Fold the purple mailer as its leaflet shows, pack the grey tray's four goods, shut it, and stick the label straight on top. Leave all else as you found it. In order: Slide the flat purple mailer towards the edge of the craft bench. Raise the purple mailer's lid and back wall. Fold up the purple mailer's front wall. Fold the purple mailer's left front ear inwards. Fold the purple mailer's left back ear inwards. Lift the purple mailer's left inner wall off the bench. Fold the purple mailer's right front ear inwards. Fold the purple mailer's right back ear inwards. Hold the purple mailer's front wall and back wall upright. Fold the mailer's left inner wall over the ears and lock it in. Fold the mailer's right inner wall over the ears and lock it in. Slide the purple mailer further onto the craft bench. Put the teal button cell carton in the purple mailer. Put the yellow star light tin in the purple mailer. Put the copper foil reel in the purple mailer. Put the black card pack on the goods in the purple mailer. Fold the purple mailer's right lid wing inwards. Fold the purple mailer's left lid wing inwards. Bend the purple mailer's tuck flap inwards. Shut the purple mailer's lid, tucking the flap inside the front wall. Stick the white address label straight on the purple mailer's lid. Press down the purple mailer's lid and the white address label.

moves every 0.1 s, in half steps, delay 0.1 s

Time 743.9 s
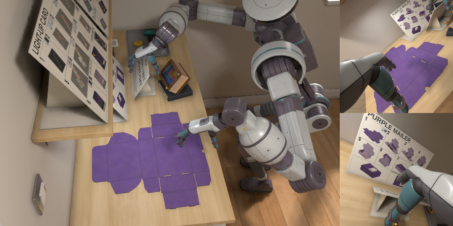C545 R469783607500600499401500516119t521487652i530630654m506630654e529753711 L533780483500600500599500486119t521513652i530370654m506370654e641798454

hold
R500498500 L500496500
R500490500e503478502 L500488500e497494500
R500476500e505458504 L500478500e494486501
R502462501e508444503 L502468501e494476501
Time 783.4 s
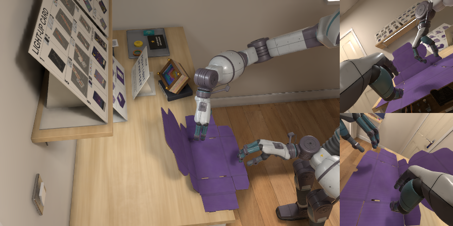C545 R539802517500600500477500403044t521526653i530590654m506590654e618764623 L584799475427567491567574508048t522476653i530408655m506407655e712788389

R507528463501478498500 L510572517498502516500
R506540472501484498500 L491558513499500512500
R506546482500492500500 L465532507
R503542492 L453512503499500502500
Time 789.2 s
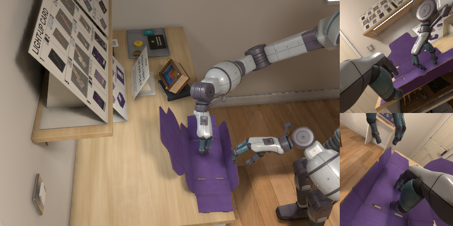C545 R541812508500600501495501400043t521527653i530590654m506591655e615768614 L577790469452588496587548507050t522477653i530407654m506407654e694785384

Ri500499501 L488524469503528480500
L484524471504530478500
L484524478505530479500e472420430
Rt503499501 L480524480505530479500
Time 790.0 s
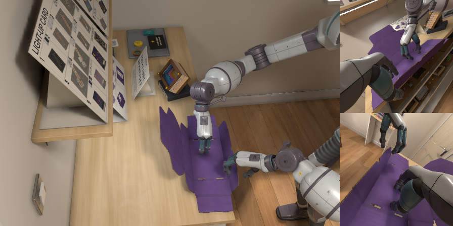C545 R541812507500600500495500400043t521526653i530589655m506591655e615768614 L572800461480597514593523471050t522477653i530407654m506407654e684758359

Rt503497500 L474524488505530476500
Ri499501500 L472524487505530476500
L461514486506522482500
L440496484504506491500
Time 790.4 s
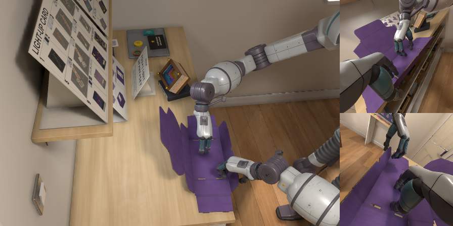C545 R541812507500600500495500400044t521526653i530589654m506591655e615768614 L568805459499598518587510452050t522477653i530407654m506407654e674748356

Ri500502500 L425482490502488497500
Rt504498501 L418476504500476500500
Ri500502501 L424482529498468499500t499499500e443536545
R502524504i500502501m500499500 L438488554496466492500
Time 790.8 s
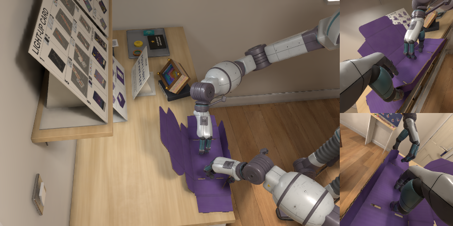C545 R541812507500600500495500400044t521526653i530589654m506591654e615768614 L553801458499598520591509460052t522479653i530407654m506407654e665750359

L461500573494468488500t499497500
Ri500503501 L490512582495470484500
Rt504497502 L513524574495472484500t501497499
L524528555495478486500
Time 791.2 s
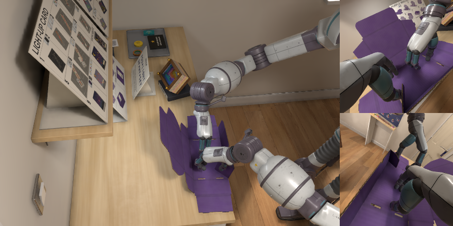C545 R541812507500600500495500400043t521526653i530590655m506590654e615768614 L548802472505598518598498481050t520477653i530407654m506407654e652759372

L525524533496486492500t502499500
L514514515
hold
Rt504495500i500503500 Lt501501500
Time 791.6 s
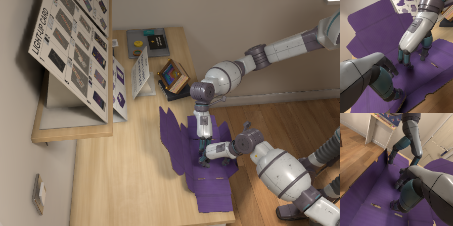C545 R541812508500600501495501400042t521527654i530590655m506590654e615767614 L552805478508598517599493490048t521475653i530407654m506407654e649765379

hold
Rt504495500 Lt501502500
L496500499
Rt504495501 L485490484502506504500
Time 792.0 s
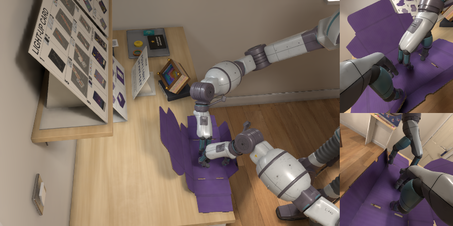C545 R541812507500600500495500400043t521526653i530590654m506590654e615768614 L552805478508598516599493490049t522476653i530407654m506407654e649765379

L471480462503516510500t501502500
L475476430504524515500
Rt504494501 L487482406506524519500t500501500e559444422
L499492400513508519500t499500500e580454425
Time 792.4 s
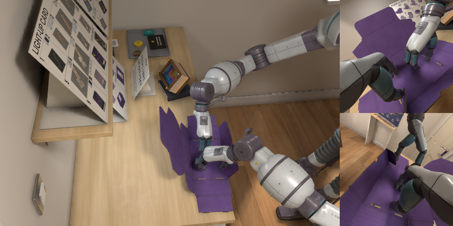C545 R541812508500600500495500400043t521527653i530590654m506590654e615768614 L548801469503599517597501478050t522478653i530407654m506407654e652760373

L503502408519486514500e587474442
L505512422524474508500
Ri500504501 L499512430525468506500
L490514433524466505500
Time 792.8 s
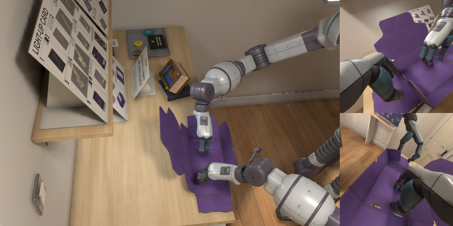C545 R541812507500600500495500400043t521526653i530590654m506590654e615768614 L548801451491595530598513488050t522477653i530407654m506407654e667754361

L476514435522466504500
Rt504494501 L443516446516474505500
L410518457510484503500
Ri500505501 L388518473504492501500
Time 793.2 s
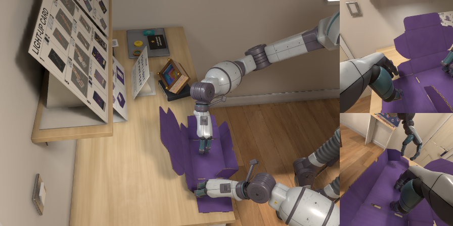C545 R541812507500600500495500400043t521526653i530589654m506590654e615768614 L540803439482590540598516510050t522477653i530407654m506407654e676756360

L385514485e419514540
L412514522e427520546
L448512558e447530548
Ri499505501 L503516567e491534533
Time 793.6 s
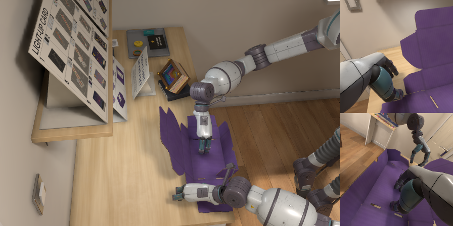C545 R541812507500600500495500400043t522526653i530589655m506590654e615767614 L520806440481589541598515512050t521477653i530407654m506407654e661759368

L549512548e531526505
Rt504493502i499505501 L574502527e555514486
L576488521e555504478
L566476531e543500485
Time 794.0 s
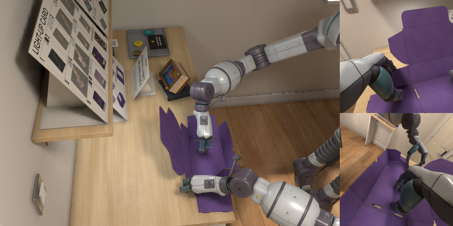C545 R541812507500600500495500400043t521526653i529590655m506590654e615768614 L530806449480589540598516513051t521477653i530406654m506407654e664765371

Rt504493501 L558478550498500499500e528510498
L539484573490500503500e507530525
Ri500505500 L519494586481498509500e485550551
L494510590475496511500i500502500e470560572
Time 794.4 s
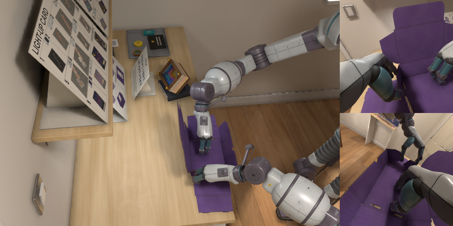C545 R541812507500600500495500400044t521526654i529590655m506590654e615767614 L541802459478590536597519513051t521477653i530406654m506407654e671767371

L478522585473496513500e460560582
L466528567476498512500
L468530544484498508500i500500501
Ri501503501 L478520523492500504500
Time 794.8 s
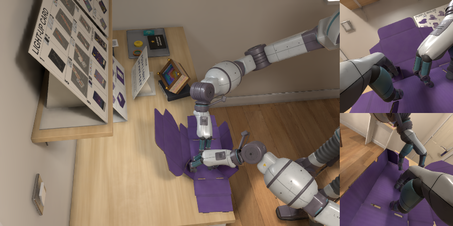C545 R541812507500600501495501400044t522526653i529592654m506590654e615767614 L537806473469593521595529512049t521477653i530408654m506407654e664779385

L490508507496500502500
Ri501502501 L496502502i501499500
Rt503492500
hold
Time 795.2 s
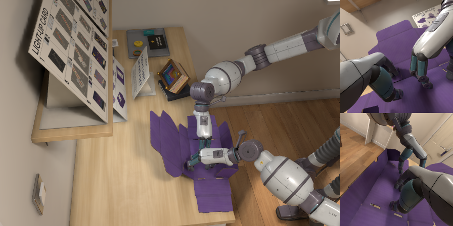C545 R541812507500600500495500400044t522526654i530591655m506590654e615767614 L535807474468593518594531512049t521477653i530408655m506407654e662781389

Ri500502500 Li500498500
hold
Rt502494501 L502492497501500498500
L511468485505500496500
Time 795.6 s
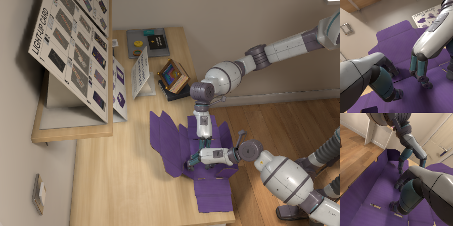C545 R541812507500600500495500400045t522524653i530591654m506590654e615768614 L535807474468593518595531512050t521477653i530407655m506407654e662781389

Rt502495501 L519436477509502494500i500499499e502468457
L524410473509502494500e498456449
Ri500501501 L530406470507502498500e506458448
L535422459502500507500i500501500e528466448
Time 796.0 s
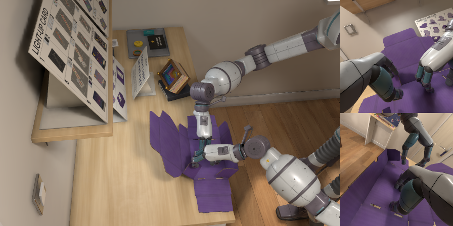C545 R541812507500600500495500400045t522525653i530591654m506590654e615768614 L540793470470593523595528512050t521477653i530406654m506407654e663776382

Rt501495502 L543454447495496516500e559478449
Rt501496502 L548484438488494526500
L552508436484492533500
Ri500501500 L551522441482492534500
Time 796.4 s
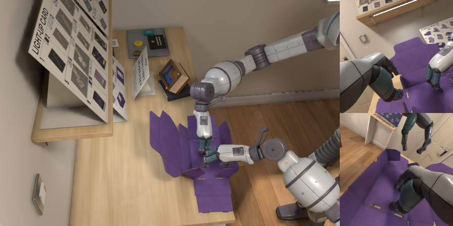C545 R541812507500600500495500400045t522525654i530591655m506590654e615768614 L549784459457588518590541513050t521477653i530407654m506407654e673771373

L548528448481492536500
L546530454483492537500e616520508
Ri501500500 L545536461483492537500e616528525
Rt501495500 L545540466481492536500e615536542
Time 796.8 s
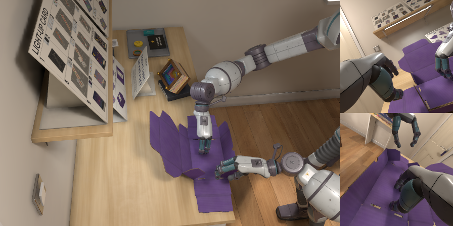C545 R541812507500600501495501400044t522525654i530591655m506590654e615768614 L558788447435576505576564512050t521477653i530407654m506407654e697773370

L544542470481492536500e614544558
L543542475481492536500e608544569
Rt500496500 L542544476481490536500e590532560
L540542475481490536500e565516540
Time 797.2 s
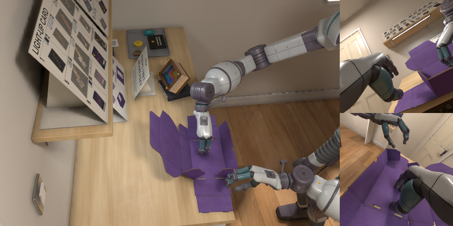C545 R541812507500600500494500400045t522525653i530591655m506590654e615768614 L567794440419558493557582506050t521477653i530407654m506407654e719780380

Rt500497500i500499500 L542542476483492537500e543506522
Rt500497501 L542542476483492537500e526502512
L530536480484492533500
L496524485489496522500
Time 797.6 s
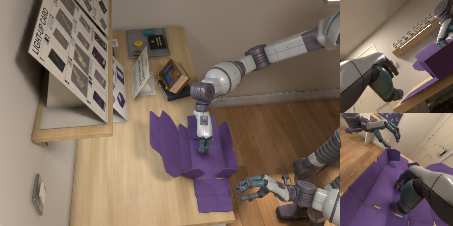C545 R541812507500600500494500400045t522525653i530591655m506590654e615768614 L575800435408534482534594499050t521477653i530407654m506407654e729782385

L466514492495498511500
L452504495
L458502499
Rt500498500 L476502500
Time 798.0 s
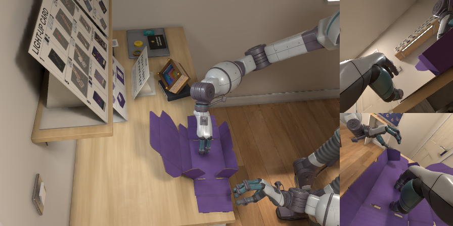C545 R541812507500600500494500400045t522525653i530591655m506590654e615768614 L569802433406525479527596495050t521477653i530407654m506407654e724784387

Ri501498500
hold
L500502500
hold
Rt500499501
hold
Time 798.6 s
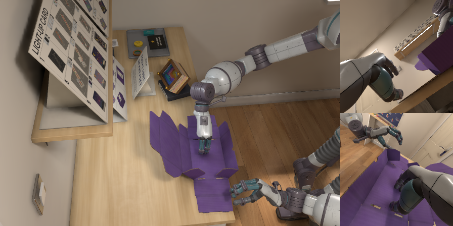C545 R541812507500600500494500400045t522525653i530591655m506590654e615768614 L568802433406526479527596496050t521477653i530407654m506407654e722785387

L500502500
hold
Ri500497500
hold
Rt499499500
L492494504494500498500
L489486509488500496500
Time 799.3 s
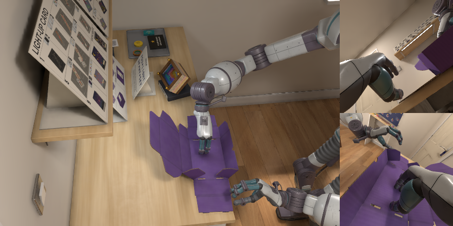C545 R541812507500600500494500400045t521525653i530591655m506590654e615768614 L568802433406526479527596495050t521477653i530407654m506407654e723785387

L484484515479500495500
Rt500500501 L480492520471500492500
L476482527465498490500
L475466534465498490500
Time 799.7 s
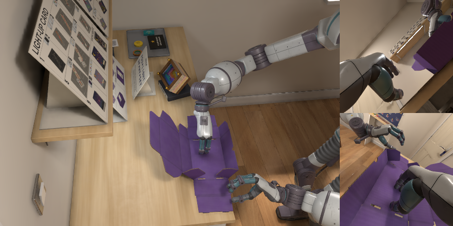C545 R541812507500600500494500400045t521525653i530591655m506590654e615768614 L565799436407526474532593480050t521477653i530407654m506407654e721785387

L476454540467500488500
Ri500497500 L475454541467500488500
L476458547467498488500
Rt500500499 L475462551465498490500
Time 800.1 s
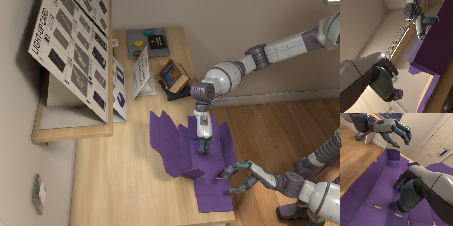C545 R541812507500600501494501400044t521525654i530591655m506590654e615768614 L560790443410526466540582459050t521477653i530407654m506407654e720789392

L476468557465498490500
Ri501497499 L475470558465498490500e458518524
Rt500501500 L475478561467498488500e445512512
L476484560467498488500e438508504
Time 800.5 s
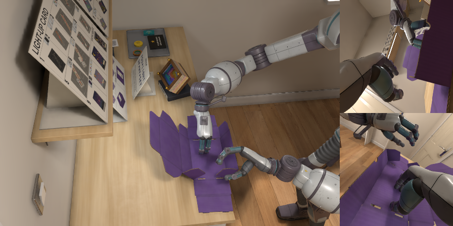C545 R541812507500600500494500400045t521525653i530591655m506590654e615768614 L556783455413524457546566441050t521477653i530407654m506407654e714794400

L481492550473498490500e448506504
Rt500501501m500501500 L487494535482498494500e460504501
L499500509497500498500e492500497
L510506483509502501500e525496493
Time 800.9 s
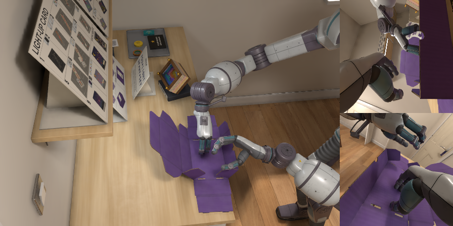C545 R541812508500600500494500400044t521526653i530590654m506590654e615768614 L553781464415521452551553432050t521477653i530407654m506407654e703796402

Ri499498500 L523510458521504505500e558492492
L536512444529504508500e576488491
L557508455524504508500e588482488
L576498474514502505500e589474483
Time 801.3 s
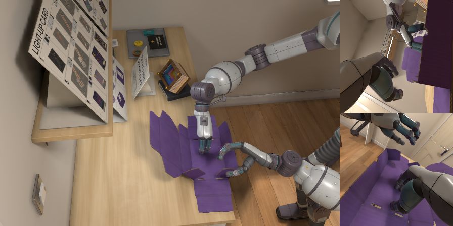C545 R541812507500600501495501400043t521526653i530589654m506590654e615768614 L559783455413524458547565440050t521477653i530407654m506407654e713795400

L573496489e573476484
Ri500499501 L554496494e553482489
Rt501500500 L527500497e528490496
hold
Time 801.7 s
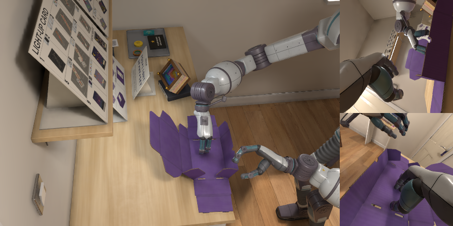C545 R541812507500600501495501400043t521526653i530589654m506591654e615768614 L573781453412525459546568442050t521477653i530407654m506407654e728790396

hold
Ri500501500 L497502500
Rt501501500 L497502500
L491504499504498495500
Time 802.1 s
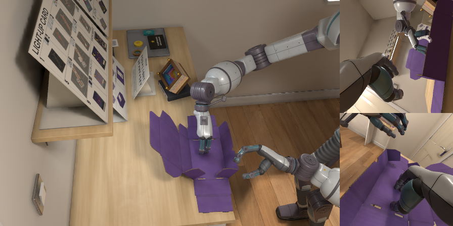C545 R541812508500600500495500400044t521526653i530589655m506591654e615768614 L573781453412524459546568442050t521477653i530407654m506407654e729789396

Rt502500501i500501500 L482506494508496489500
L470508490514492481500
L461512489518490471500
Ri500501500 L455514490521490468500
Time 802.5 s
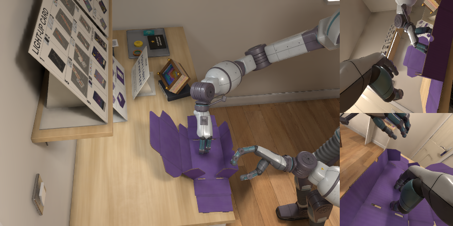C545 R541812508500600500495500400043t521526653i530590654m506591654e615768614 L570783451417535458554567449050t521477653i530407654m506407654e726790397

L455514487522490467500
L456514485522490467500
Ri500501501 L455514487522490467500e417496482
L455516487522490467500e417496489
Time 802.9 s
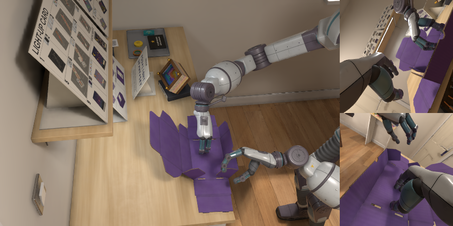C545 R541812508500600501495501400043t521526653i530590654m506591654e615767614 L562787449431559459572559463050t521477653i530407654m506407654e711791394

Rt502499500i500502501 L453516486524488468500e418498494
L453514486524488468500e418498500
L452516485522490467500e420498504
L452514485522490467500e422496508
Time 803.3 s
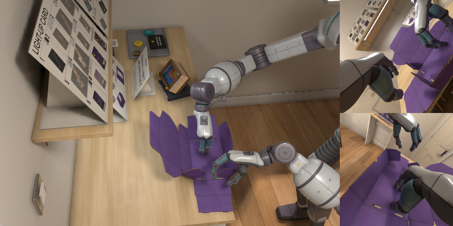C545 R541812508500600500495500400043t521526653i530589655m506591654e615768614 L553791446449579466586546478050t521477653i530407654m506407654e695791393

L453516483522490467500e423496511
Ri500503500 L453514483522488469500e423494513
L453518483524488468500
L452518485524490468500
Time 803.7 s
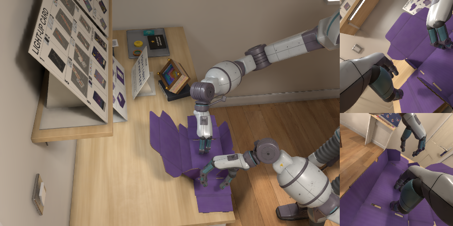C545 R541812508500600500495500400043t521526653i530590655m506591654e615768614 L545794444471593476596527491050t521477653i530407654m506407654e679790395

Rt502498501 L450518483524490468500
Ri499503501 L451518482521488468500
L451520482521488468500
L459528485518490471500
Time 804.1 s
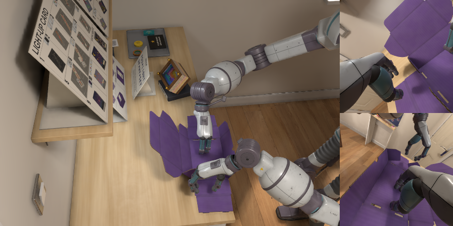C545 R541812508500600501495501400043t521526653i530590654m506591654e615768614 L537798441495599491600505501050t521477653i530407654m506407654e664788399

L467538488517492477500
L481544491509496487500
L492546497
L500534500
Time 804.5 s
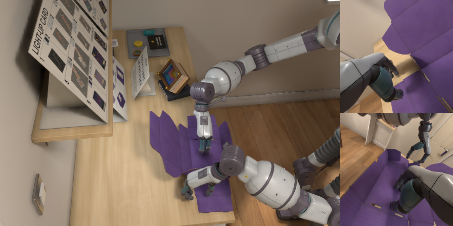C545 R541812508500600500495500400043t521526653i530589655m506591654e615768614 L532806439509600501599491505050t521477653i530407654m506407654e655786403

hold
Ri500504500
Rt503497500
hold
Ri500504501
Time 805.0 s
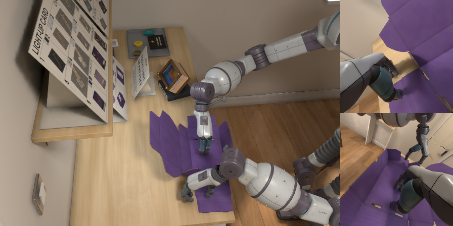C545 R541812508500600501495501400044t521526653i530590654m506590654e615768614 L533808439508600500600491505050t521477653i530407654m506407654e656787404

L496504499
hold
hold
Rt503497501
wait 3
L497506500
Ri500505501 L497508500
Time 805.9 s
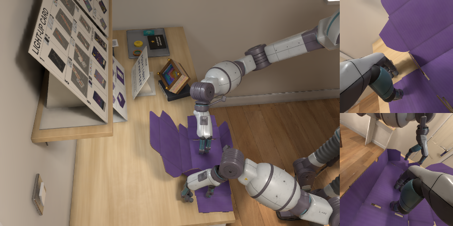C545 R541812508500600500495500400044t521526653i530590654m506590654e615768614 L532809439508600500600492505050t521477653i530407654m506407654e656787404

L497510500
Rt503497501 L497508500
L498508499
L503508500
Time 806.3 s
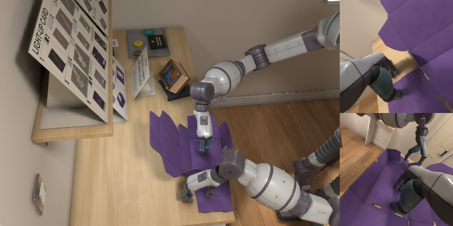C545 R541812508500600500495500400044t521526653i530590654m506590654e615768614 L532810439508600500600492505050t521477653i530407654m506407654e657788404

Rt502497501 L510510503
L518510506
L522510507
Rt502496501 L524510505
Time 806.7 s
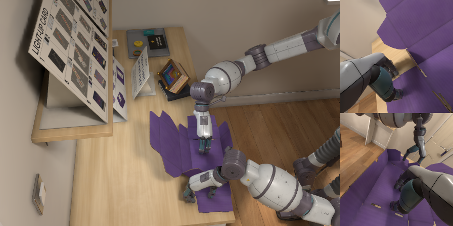C545 R541812508500600500495500400043t521526653i530590654m506590654e615768614 L535811440508600500600492505050t521477653i530407654m506407654e659788404

L524508505
L522508507
L524508508i499502500
Rt502497501 L521508508m500502500
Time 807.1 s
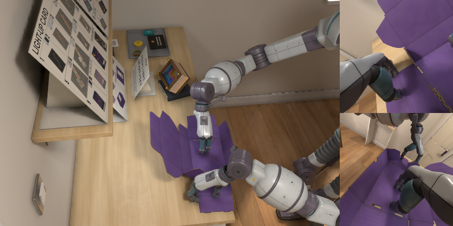C545 R541812508500600500495500400044t521526653i530590654m506590654e615768614 L540811441507600500600493505053t521477653i530404654m506405654e663790403

Ri499506501 Li500505500m500503500
Li501506500m500504500
Rt503498501 Li501507500
Li501507500m501505500
L506510505i501508499
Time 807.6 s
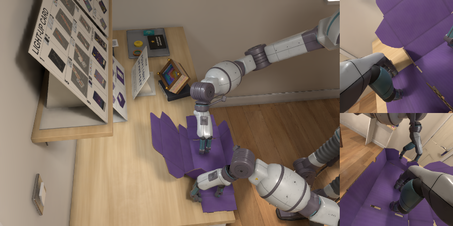C545 R541812508500600501495501400045t521525654i530590655m506590654e615768614 L542811441507600500600493506053t521477653i529404655m505405655e665790402

Rt502499501i499505501 L515510506m501504499
L522510507i501508499m501504499
L524510508
Rt502501500 L522510507i502508499
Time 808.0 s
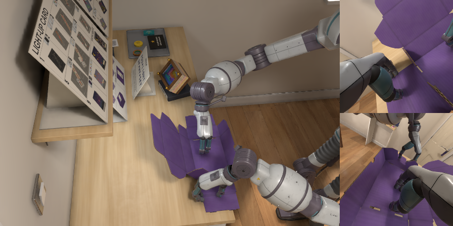C545 R541812508500600501495501400047t522523654i530591655m506590654e615767614 L544811441507600500600493506051t521477653i529405655m506407655e667791402

Lm500502499
Rt502503499i499504501 Lm500501499
Rt502504499
Rt502505499 Li502508499
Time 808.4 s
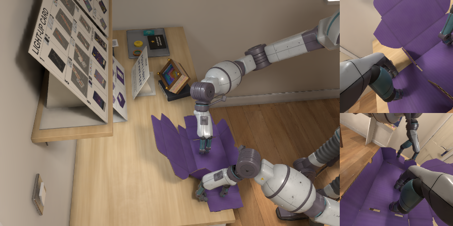C545 R542812508500600501495501400048t522522654i530591655m506590654e615767614 L547811441507600500600493506050t521477653i529406655m506409654e670791401

Rt502506499 Lm499500500e495492489
Rt502507499 Lm499499500e491476461
Li502509499e488458439
Rt502508500i499503500 Le483448431
